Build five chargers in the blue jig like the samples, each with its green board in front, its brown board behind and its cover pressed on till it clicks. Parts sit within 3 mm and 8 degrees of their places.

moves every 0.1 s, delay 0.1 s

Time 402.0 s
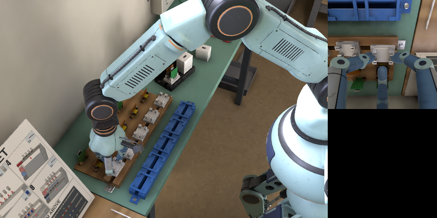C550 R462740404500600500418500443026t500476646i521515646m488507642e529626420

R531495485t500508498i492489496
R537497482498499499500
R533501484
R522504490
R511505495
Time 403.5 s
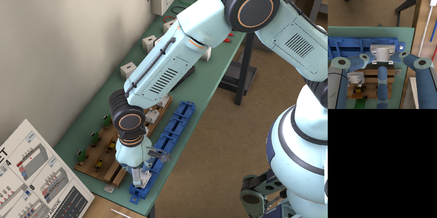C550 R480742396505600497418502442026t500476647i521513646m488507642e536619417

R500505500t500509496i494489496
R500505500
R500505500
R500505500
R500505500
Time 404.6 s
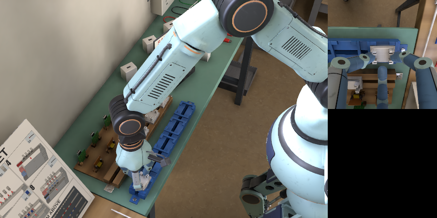C550 R480746396505600497418502442026t500477646i521513646m488507642e534621417

R501500500t500499500i500499500
Rt500498500i502501500m498501500
R500500500t500497500i504501500m496502500
Rt500494500i506502500m491505502
R500500500t500493500i507502500m489506503
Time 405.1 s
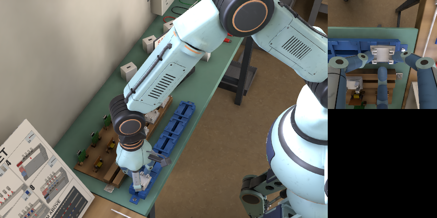C550 R480746396505600497418502442035t500472646i525515646m484509642e534621417

Rm490506503
Rt500498500i501500500m493504502
Rm495503502
hold
hold
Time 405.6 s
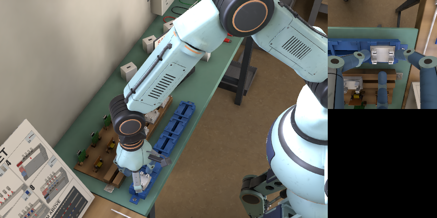C550 R480746396505600497418502442049t500467646i529516646m472516646e534621417

R500497500
R500493500
R500489500
R500487501t500499500i501501500m498501500
R497488508500500501500
R492490517501500501500
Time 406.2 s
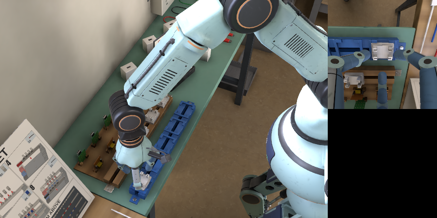C550 R480742396505600497418502442050t500467646i529516646m472516646e536619417

R488493528501501502500
R485496536501501502500
R483499540501500502500
R483500538502500502500
R487502529502501502500
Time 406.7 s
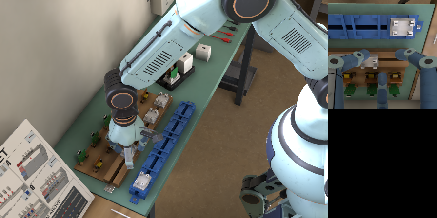C550 R472738414501600498418500443052t500466646i530517646m470517646e535619426

R492504520
R496506510501500501500
R499506503
hold
hold
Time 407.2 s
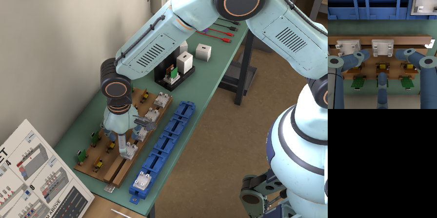C550 R469740421500600500418500443052t500466646i530517646m470517646e534620428

hold
R499504500
R499509500
R500511500
R500509500t500505500i496497500m505497500
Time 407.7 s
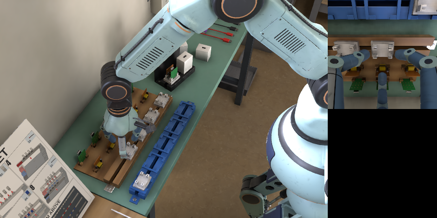C550 R469743421500600500418500443052t500466646i530517646m470517646e533622428

R500507500t500501500i499499500m502499500
R500504500t500504499i494497499m506496498
R500502500t500504500i497498500m504498500
Ri497498501
Rt500503501i497499501m502499501
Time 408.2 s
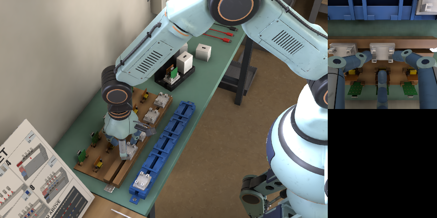C550 R469746421500600500418500443041t500471646i525514646m476514646e531623428

Rt500504500i496498500m502498500
Rt500502499i497498498m503498499
Rt500505498i493495497m507496497
Rt500507497i491493496m509495496
R500497500
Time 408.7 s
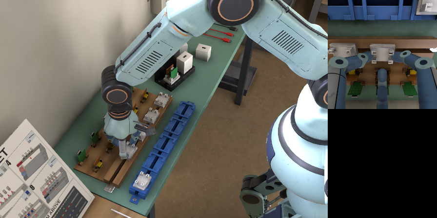C550 R469746421500600500418500443032t500474646i521514646m483510644e531623428

R500493500t500509497i492492496m505497498
R500487500
R502484499i492491497m502499500
R510487495i492490496
R520491490499500499500
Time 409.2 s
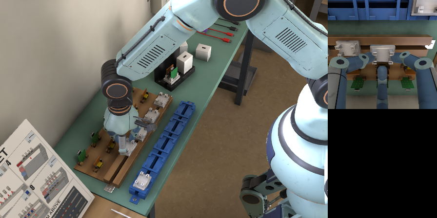C550 R470740420499600500418499443026t500476646i521514646m488507642e535619428

R531495485498499499500
R537498482498499499500
R532501485
R523504489499500499500
R511505495t500508498i492489496m501499500
